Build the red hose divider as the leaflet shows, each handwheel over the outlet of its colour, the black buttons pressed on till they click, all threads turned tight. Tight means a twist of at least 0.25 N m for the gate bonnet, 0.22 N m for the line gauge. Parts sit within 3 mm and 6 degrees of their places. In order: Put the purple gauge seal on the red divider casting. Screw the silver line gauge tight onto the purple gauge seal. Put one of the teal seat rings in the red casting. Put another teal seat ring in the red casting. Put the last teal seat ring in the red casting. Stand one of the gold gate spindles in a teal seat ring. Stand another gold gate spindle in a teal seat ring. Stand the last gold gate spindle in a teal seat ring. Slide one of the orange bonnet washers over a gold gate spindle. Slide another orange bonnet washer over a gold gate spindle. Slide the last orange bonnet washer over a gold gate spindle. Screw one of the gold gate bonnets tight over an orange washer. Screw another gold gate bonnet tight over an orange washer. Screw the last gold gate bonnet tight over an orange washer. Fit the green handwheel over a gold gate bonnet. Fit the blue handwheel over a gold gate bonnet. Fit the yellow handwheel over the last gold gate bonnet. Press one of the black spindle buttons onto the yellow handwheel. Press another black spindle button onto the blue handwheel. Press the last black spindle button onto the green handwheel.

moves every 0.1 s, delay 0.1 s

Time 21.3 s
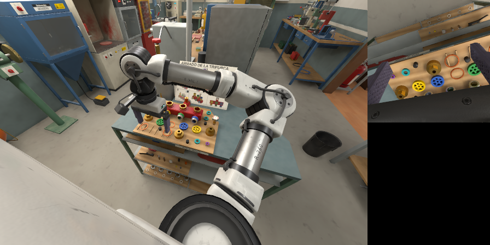C548 R471591325500600500408500540110e558555312

hold
B501502500
B502506500
B504512500
B507518500
B510524500
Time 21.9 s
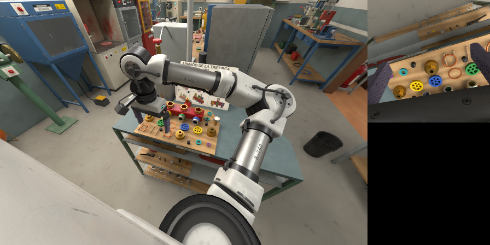C548 R471591325500600500408499540110e558555312

B512529501
B513533501
B514537501
B515540500
B516542500
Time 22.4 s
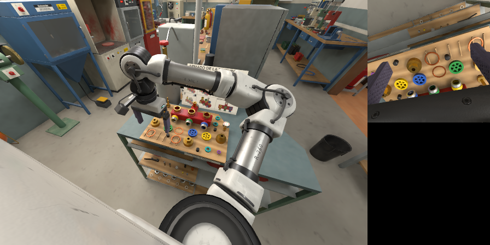C548 R471591325500600500408500540110e558555312

B517543500
B517543501
B517543501
B516542501
B515539500
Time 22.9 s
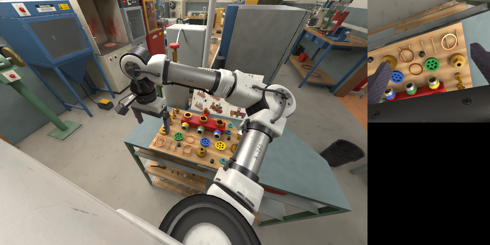C548 R471591325500600500408500540110e558555312

B514536500
B512532500
B511527501
B509522501
B507517500
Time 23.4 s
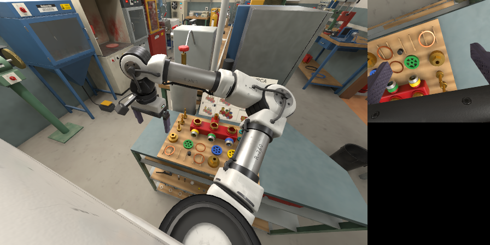C548 R471591325500600500408500540110e558555312

B504511500
hold
hold
hold
hold
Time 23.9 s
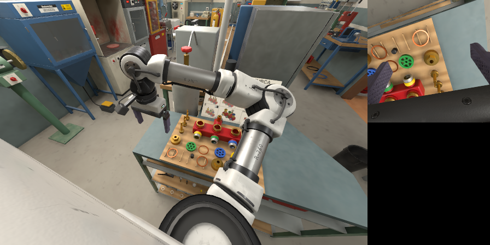C548 R471591325500600500408500540110e558555312

hold
hold
hold
R507503498500500500460e509494491
R517508496500500500460e518491482
R531514492500499500460e530501475
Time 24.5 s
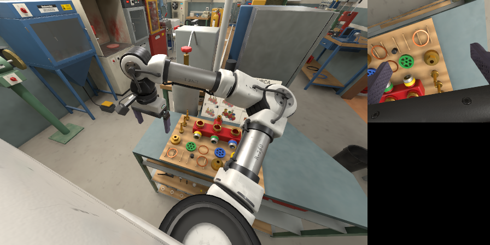C548 R473592324500600500408500540110e562553308

R541519489
R548523488500499500460e542514461
R550524488500499500460e542509452
R550523487500499500463e539514450
R550523487499499500500
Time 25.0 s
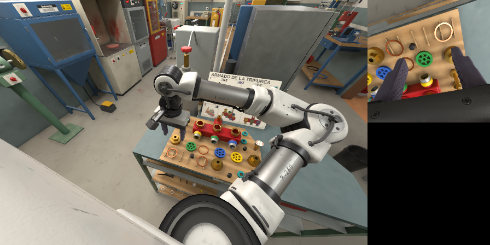C548 R496603319499600501407499538047e583560287

R550524487e532527448
R550524487500499499500e527511439
R550523487500498499500e521509438
R550523487e517519440
R550524488500499500500e512525441
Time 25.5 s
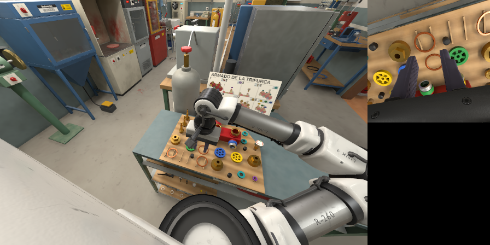C548 R522615312500600500407500536031e596571257

R550524488500499500500e508525440
R550523487e503525443
R550524487500499499500
R550524488500499499500
R550524488500499499500
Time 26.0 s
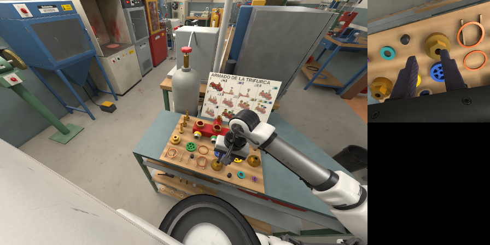C548 R548628305499600500406499534031e597584227

R550523487500499499500
R550524487500499500500
R549523488500499500500
R546522489500499499500e491510477
R535517491500499499500e493509485
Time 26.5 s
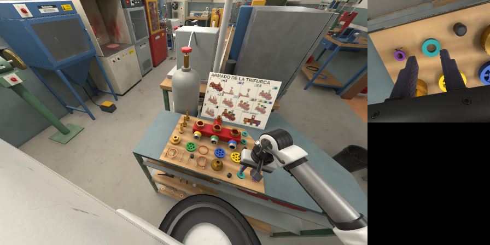C548 R577641299500600500405500532031e591590209

R523511494e495507491
R511504498
hold
hold
R500500500
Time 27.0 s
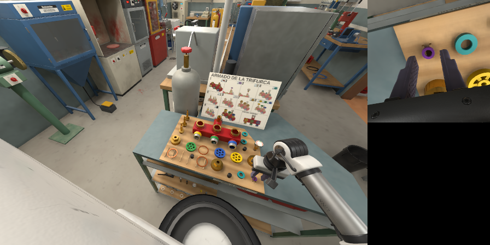C548 R583645297500600500405500532031e590592207

R500501500
R501506501
R502513503
R502516502
R501516501
R500510500
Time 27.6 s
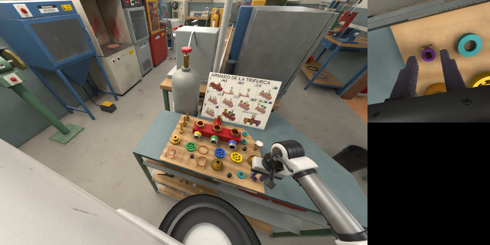C548 R584650298500600500405500532031e590595207

hold
hold
R500499500500500500484
R500500500
hold
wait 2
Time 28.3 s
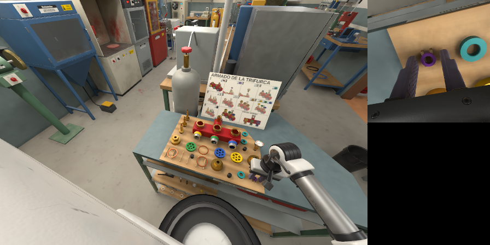C548 R584652298500600500405500532019e590595207

hold
hold
R500500500500500500496
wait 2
R499493502
R498486507
R494483519500499500500
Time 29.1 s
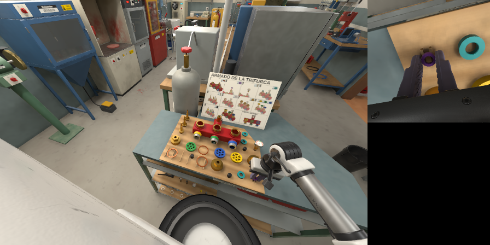C548 R583649299500600500405500532019e591594208

R489482533500498500500
R485482542
R484482546500498500500e513492551
R484483547500498500500e509494555
R484483548500498500500
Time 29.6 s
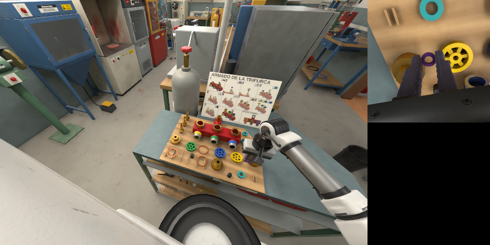C548 R576639320500600500404500529019e597588232

R484482548500498500500
R484483547501498500500
R484484547501498499500
R484486548500498499500
R483489549500498500500
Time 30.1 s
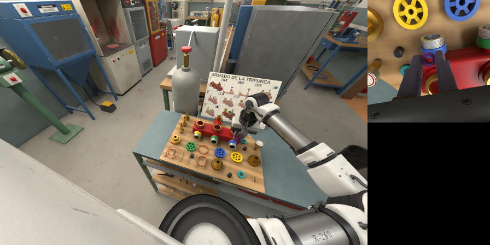C548 R567630345500600499403500525019e596583260

R483493549501498500500
R484495549501497500500
R484495549
R484496548500498499500
R485498545501498499500
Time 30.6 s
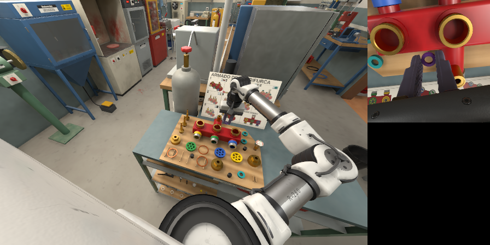C548 R558627370500600499402500521019e587579285

R489499534
R494500522501499500500
R497500510
R499500503
hold
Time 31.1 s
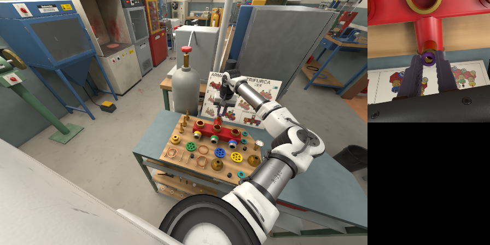C548 R555627381500600500402500520019e581578294

hold
R501504504
R502507508
R502509507
R502508503500500500510
hold
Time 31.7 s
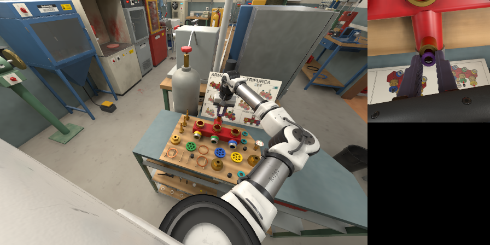C548 R555630383500600500402500520019e579579296

R500502500
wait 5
R500501500
R500500500500500500486
R500499500
hold
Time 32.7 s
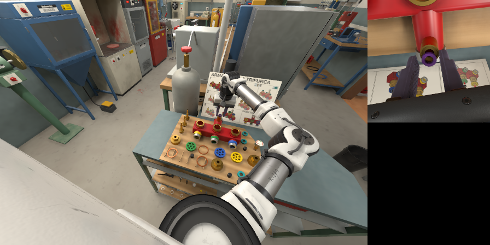C548 R555630383500600500402500520029e579580296

hold
hold
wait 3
R500499500
R499497499
R498497497
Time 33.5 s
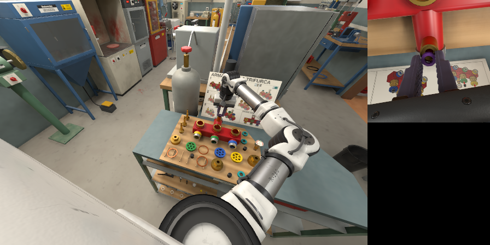C548 R555629383500600500402500520019e580579296

R497499495
R498502496
R499503498499500500510
R500503499
R500502500500500500500
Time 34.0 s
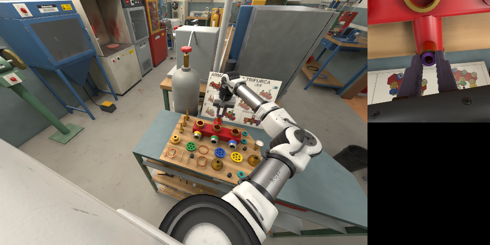C548 R554630382500600499402500520019e580579295

hold
R500500500
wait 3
R502493498500500500523
R506487494
R518488483500501500500e512498482
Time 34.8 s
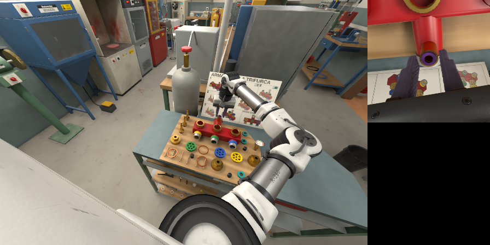C548 R555628381500600500402500520029e581578294

R529495472500502500500e519503471
R537501464500502500500
R540503461500502500500
R541506459499502500500
R541506460499503500500
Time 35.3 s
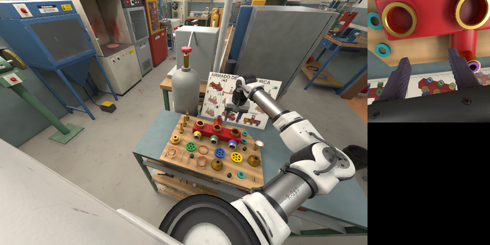C548 R572627365500600500403500523052e592580274

R540506460
R540507460500502500500
R540508461500502500500
R538508463500502500500e506508462
R529506472500502500500
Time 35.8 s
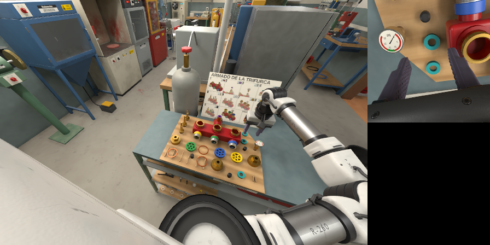C548 R595631342500600500404500527052e597583252

R519505482
R509503491
hold
hold
hold
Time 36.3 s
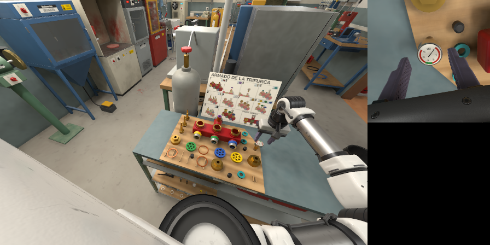C548 R600632337500600500404500528052e598584247

R500504502
R501509503
R501516503
R500521502
R500520501
R500514500
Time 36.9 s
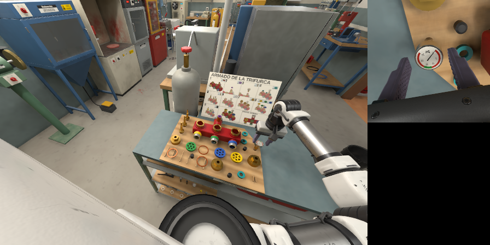C548 R600640338500600500404500528052e597588248

R500506500
hold
R500500500
R500500500500500500481
R500501500
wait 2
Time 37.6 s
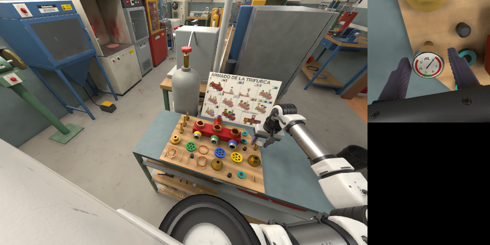C548 R600642339500600500404500528052e597588248

hold
hold
hold
hold
R500500500500500500493
R500500500500500500504
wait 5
R500492500
R499484501
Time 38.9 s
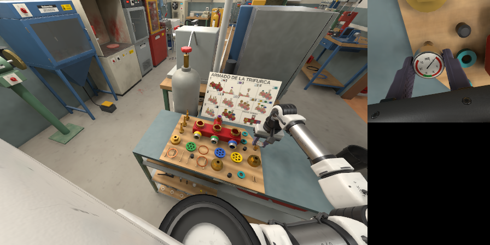C548 R600641338500600500404500528039e597588248

R493474507500499500500
R484469515500498500500
R475468524500497500500
R469470530499496500500
R466473533500496500500
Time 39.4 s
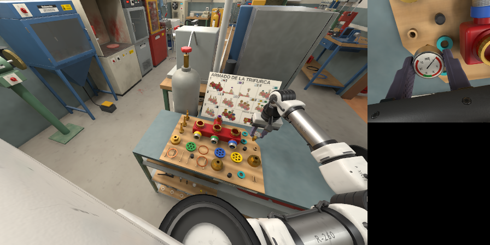C548 R589625349500600500403500523039e596580258

R465476534500496500500e490490539
R463482535500495500500
R461488536500495500500
R461492538500495500500
R461495537500495500500
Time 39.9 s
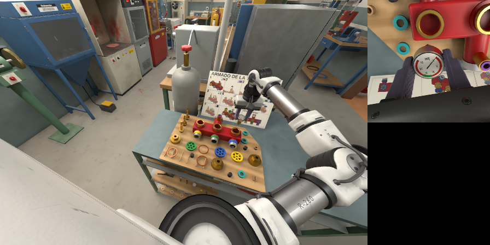C548 R571616366500600499401500516039e589573279

R462495536501495500500
R464496534501496500500
R472497526500497500500
R482499517500498500500
R492500508
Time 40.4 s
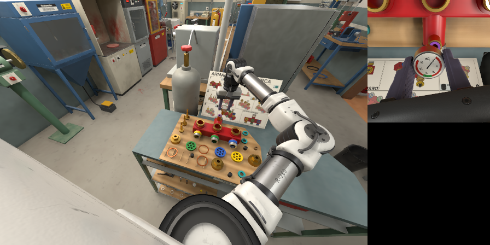C548 R555615381500600499400500509039e579571295

hold
hold
R500503500
R499507500
R499509500
R500508499
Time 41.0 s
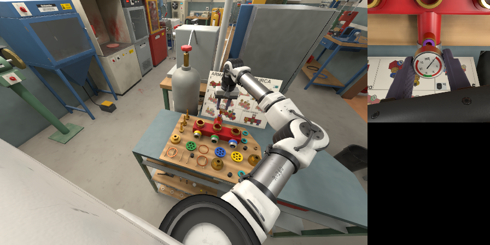C548 R554617382500600500400500509039e579573296

R500507499
R500506500
hold
hold
hold
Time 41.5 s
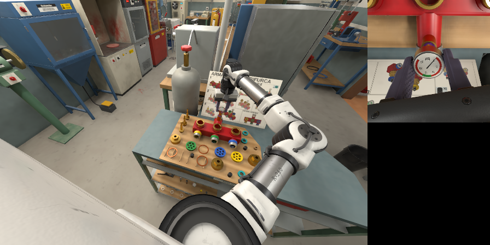C548 R554620382500600500400500509039e579574296

R500500500500522500490
R500500500501544500500
R500500500501554500500
R500500500501555500500
R500500500501555500500
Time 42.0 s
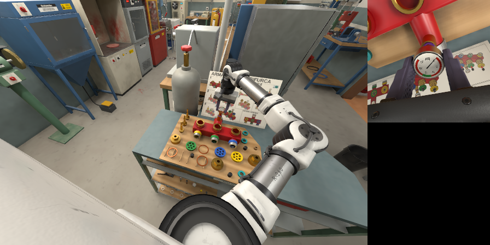C548 R554620382500600500423500563038e580573295

R500500500501555500500
R500500501501555499500
R500500501501556499500
R500500501501556499500
R500500501501555499500e500500500
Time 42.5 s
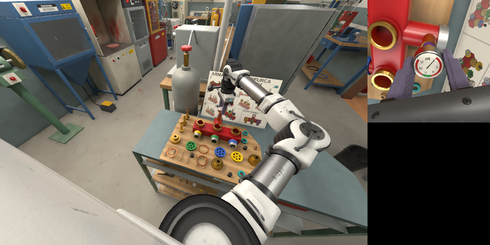C548 R554620382500600500511500599038e580572295

R500500501501555499500
R500500501501555499500
R500500501501555499500
R500500501501555499500
R500500501501556499500
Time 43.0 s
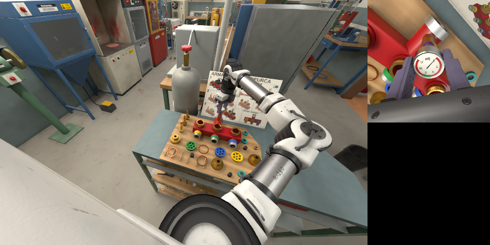C548 R554620382499600500589501545038e580571295

R500500501501556498500
R500500501500555498500
R501500501500555498500
R501500501500555499500
R501500501500555498500e499498501
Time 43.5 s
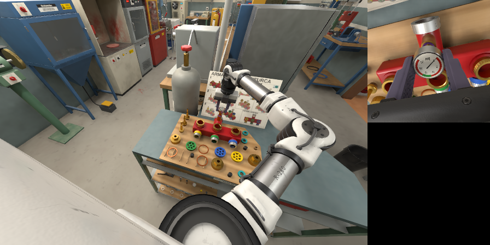C548 R554620382499600500586501450038e580569294

R501500501500555498500
R501500501500556499500
R501500501500556499500
R501500501500555499500
R501500501500555499500
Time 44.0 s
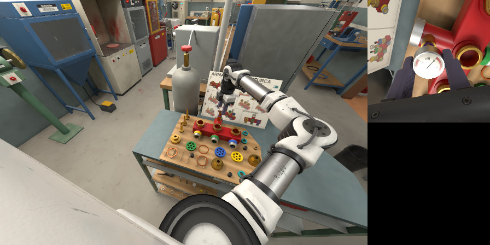C548 R554620382499600501505501400038e580567294

R501500501499555499500
R501500500499556499500
R501500500500552499510
R501500500500533499509
R501500500499513500500
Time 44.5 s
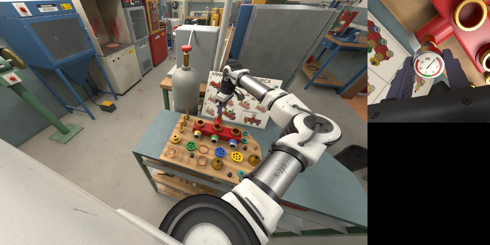C548 R554620382500600500422500438038e579564294

hold
R500501500500496499500
R500501500500477499500
R500500500500456500500
R500500500500445501500e502509500
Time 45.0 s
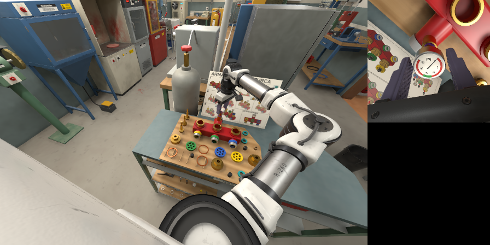C548 R554620382500600500433500426047e579565295

R500500500500443501500
R500500500500442500500
R500500500500442500500
R500500500500442500500
R500500500499443500500
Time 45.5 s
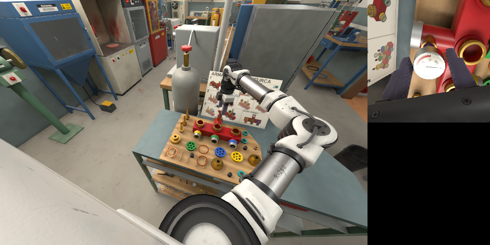C548 R554620382500600500530500405047e579568295

R500500500499443500500
R500500500500443500500
R500500500500442501500
R500500500500442501500
R500500500500443500500
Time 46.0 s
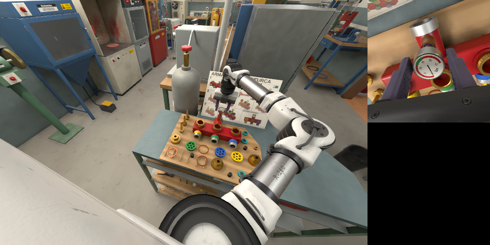C548 R554620382500600500597500477047e579570295

R500500500500443500500e500506502
R500500500500442500500
R500500500499442500500
R500500500500443500500
R500500500500443501500
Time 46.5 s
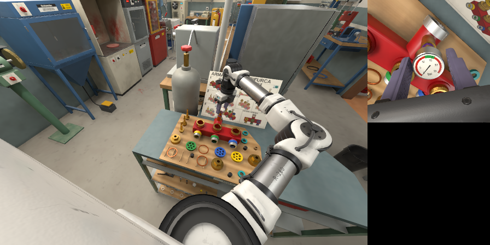C548 R554620382500600500569500572047e580572295

R500500500499443501500
R500500500499442500500
R500500500500442500500
R500500500500443500500
R500500500500443500500
